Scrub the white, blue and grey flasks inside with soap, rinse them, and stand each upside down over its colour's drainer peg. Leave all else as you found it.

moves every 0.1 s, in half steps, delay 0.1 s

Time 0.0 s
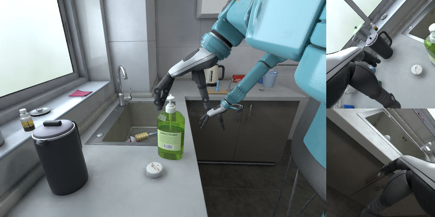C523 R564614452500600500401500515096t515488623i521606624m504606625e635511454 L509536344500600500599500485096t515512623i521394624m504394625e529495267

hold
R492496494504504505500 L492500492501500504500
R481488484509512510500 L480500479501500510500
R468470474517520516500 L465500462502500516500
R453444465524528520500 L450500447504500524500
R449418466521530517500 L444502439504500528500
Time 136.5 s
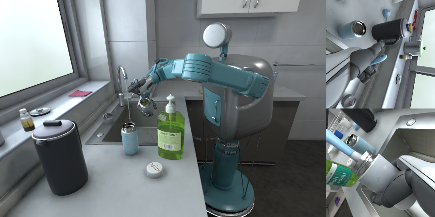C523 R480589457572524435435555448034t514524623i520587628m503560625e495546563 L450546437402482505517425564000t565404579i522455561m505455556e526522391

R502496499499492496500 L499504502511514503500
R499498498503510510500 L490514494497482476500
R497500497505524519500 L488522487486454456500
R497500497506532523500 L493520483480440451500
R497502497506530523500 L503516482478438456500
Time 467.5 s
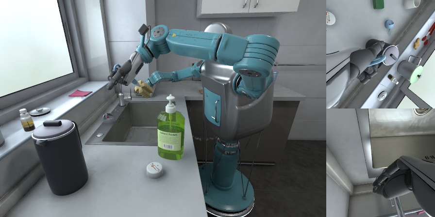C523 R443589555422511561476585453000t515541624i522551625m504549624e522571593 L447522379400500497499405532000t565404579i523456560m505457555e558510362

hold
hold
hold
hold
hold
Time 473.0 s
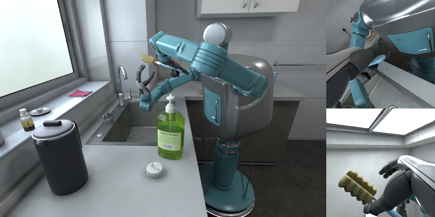C523 R474539483545415526447451431080t515499624i521594625m504594625e500580547 L511550458506600493452497412000t565404579i523456560m505457555e533514385

hold
hold
hold
hold
hold
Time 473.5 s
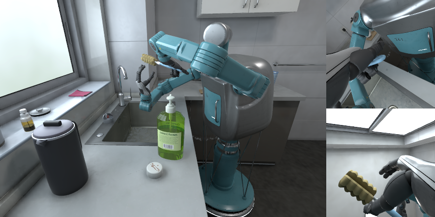C523 R474539483545415526447451431080t515499624i521594625m504594625e500580547 L511550458506600493452497412000t565404579i523456560m505457555e533514385

hold
hold
hold
hold
hold
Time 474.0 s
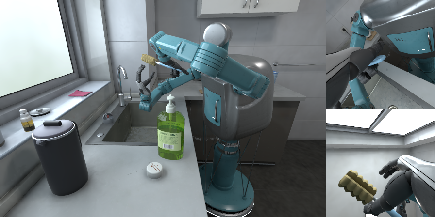C523 R474539483545415526447451431080t515499624i521594625m504594625e500580547 L511550458506600493452497412000t565404579i523456560m505457555e533514385

hold
hold
R501496502t500503500i500499500m500499500
R508482506t500507500i500495500m500495500
R518466512i500495500
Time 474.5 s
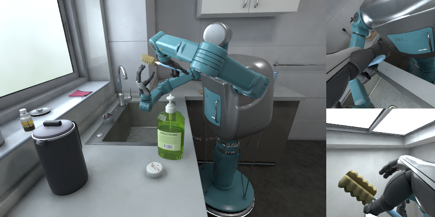C523 R474539483545415526447451431080t515499624i521594625m504594625e499580547 L511550458506600493452497412000t565404579i523456560m505457555e533514385

R523458515500502500500t500507500i500495500m500495500
R523458515t500506500i500495500m500495500
R520462513t500506500i500495500m500495500
R517466510t500505500i500495500m500495500
R512480505t500505500i500495500m500495500
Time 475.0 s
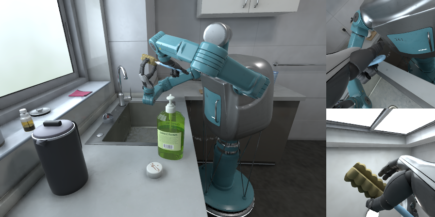C523 R479528486545415525446451431062t515509624i521586625m504586625e499577554 L511550458506600493452497412000t565404579i523456560m505457555e533514385

Rt500504500i500495500m500495500
R500500500t500504500i500495500m500495500
Rt500504500i500495500m500495500
Rt500504500i500495500m500495500
Rt500503500i500495500m500495500
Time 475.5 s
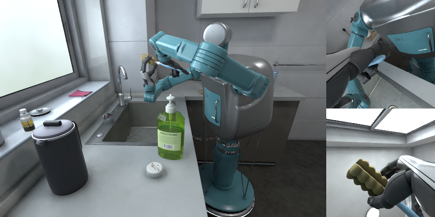C523 R480526487545415525446451431048t515516624i521578625m504579625e499576555 L511550458506600493452497412000t565404579i523456560m505457555e533514385

Rt500503500i500495500m500495500
Rt500503500i500495500m500495500
Rt500504500i500495500m500495500
Rt500504500i500495500m500495500
Rt500504500i500494500m500494500
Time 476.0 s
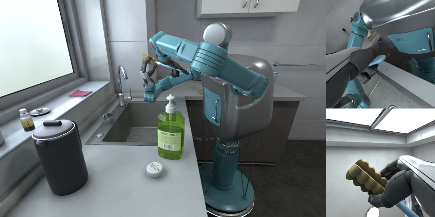C523 R480526487545415525446451431038t515519624i521572626m504572626e499576555 L511550458506600493452496412000t565404579i523456560m505457555e533514385

Rt500505500i500494500m500494500
Ri500493499m500494499
Rt500505500i500493499m500493499
Rt500506500i500493500m500493499
Rt500501500i500494500
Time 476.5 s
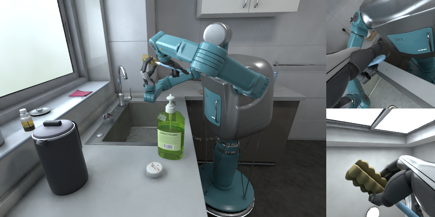C523 R480526487545415526446451431030t515521625i521566626m504566626e499576555 L511550458506600492452496412000t565404579i523456560m505457555e533514385

Ri500493499m500493499
Ri500491499m500493499
Rm500493499
Ri500492499m500493499
Ri500497499m500493499
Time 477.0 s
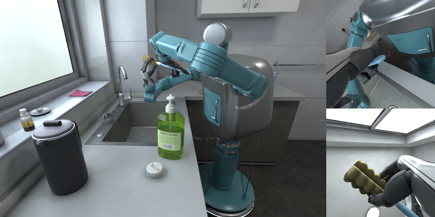C523 R480526487545415526446451431027t514518625i521560627m504560626e499576555 L511550458506599492452496413000t565404579i523456560m505457555e533514385

Rm500492499
Rm500492499
Rt501509499i499494498m501496498
Rt502519497i499488496m501493496
Rt503527493i499482493m501490494
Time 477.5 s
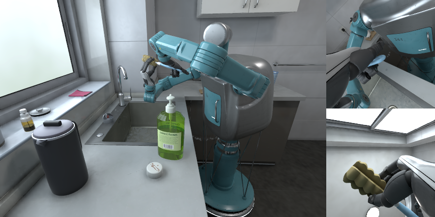C523 R480526487545415526446451431024t514518625i521559626m504556627e499576555 L511550458506599492452496413000t565404579i523456560m505457556e533514385

Rt503528492i499482493
Rt502524493m500490496
hold
Rt501520494i498485494m501492497
Rt502521493i498484494m501492496
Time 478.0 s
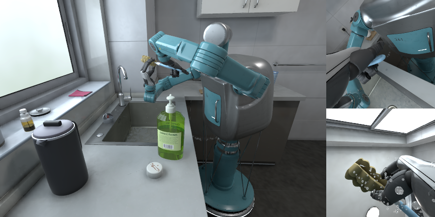C523 R481526487545415526446451431006t516530623i522552625m503551625e499576555 L511550458507599492452496412000t565404579i523456560m505457556e533514385

Rm501491496
Rt502522493
Rm501491496 L500500500503500503500
Rt502523493i492486494m501491496 Li500499499m501498499
Li499497518m501499520
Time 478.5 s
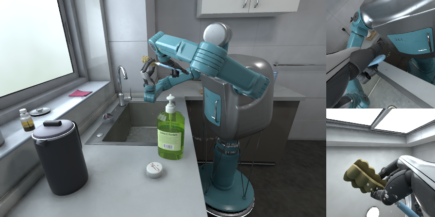C523 R481526487545415525447451431005t515529623i527549625m504549625e499576555 L511550458507599492452496412000t565404579i523456560m505457556e533514385

Ri493485494m501491496 Li499477540m500482545
Rt502524492i494484493m501490495 L502500499501500502500i500469540m500461551
Ri496483492
Rt503525492i500482492 L500500500i501485508
Li501490503m500490502
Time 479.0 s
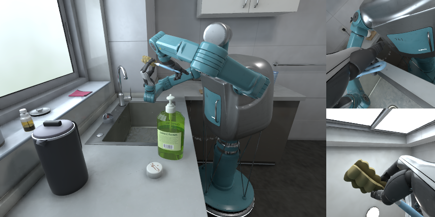C523 R480526487545415525446451431005t515529624i519550625m504548625e499576555 L511550458506600492452496412000t565404580i522429602m505426609e533514385

hold
hold
Rt503526492i497482492
hold
hold
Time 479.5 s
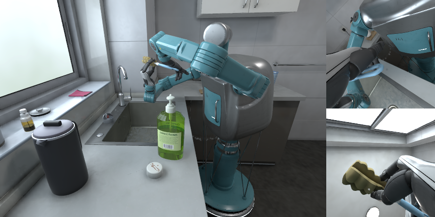C523 R480526487545415525446451431005t515529624i522549625m503548625e499576555 L511550458506600493452496412000t565404580i523420605m505416611e533514385

Rt503527491
hold
hold
hold
hold
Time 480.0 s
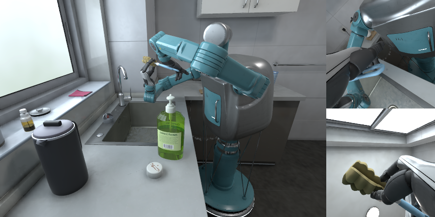C523 R480526487545415525446451431005t514528624i520549625m503548625e499576555 L511550458506600493452496412000t565404580i523420605m505416611e533514385

hold
hold
hold
hold
hold
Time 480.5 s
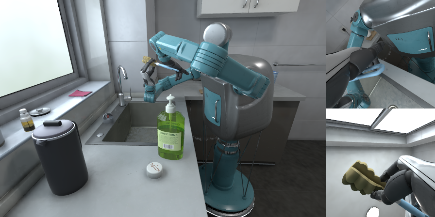C523 R480526487545415525446451431005t514528624i520549625m503548625e499576555 L511550458506600493452496412000t565404580i523420605m505416611e533514385

hold
hold
hold
hold
L502490508
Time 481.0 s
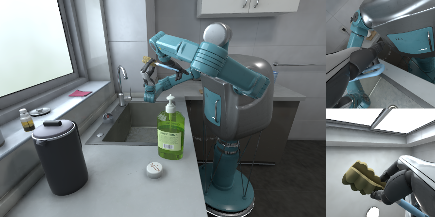C523 R480526487545415525446451431005t514528624i520549625m503548625e499576555 L511550458506600493452496412000t565404580i523420605m505416611e533514385

L507476519e492500515
L512460530e488494526
L517448539e486494533
L517446541e487490537
L514454536
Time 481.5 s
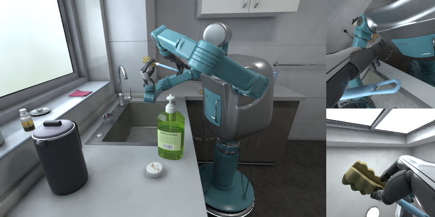C523 R480526487545415525446451431005t514528624i520549625m503548625e499576555 L513542463506600492452496412000t565404580i523420605m505416611e531513390

L510470522
L505486511
hold
hold
hold
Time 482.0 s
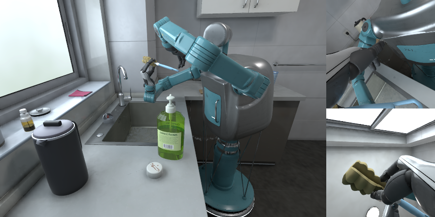C523 R480526487545415525446451431005t514528624i520549625m503548625e499576555 L515535469506600492452496412000t565404580i523419605m505416611e530510395

hold
hold
hold
hold
hold
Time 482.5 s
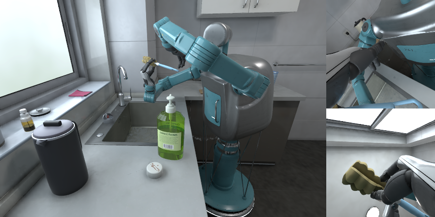C523 R480526487545415525446451431005t514528624i520549625m503548625e499576555 L515535469506600492452496412000t565404580i523419605m505416611e530510395

R494514502512504497500
R491530505526508495500
R486550508540512493500
R482564511551514490500
R479572514559518488500
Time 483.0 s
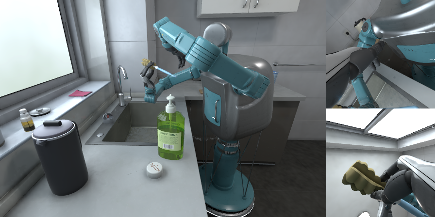C523 R479532487544410508441465427005t514528624i520549625m503548625e502576563 L515535469506600493452496412000t565404580i523419605m505416611e530510395

R479574514563520487500e534464586
R480574516563518489500
R480574516563518489500
R481574515563518487500
R483572515563518487500
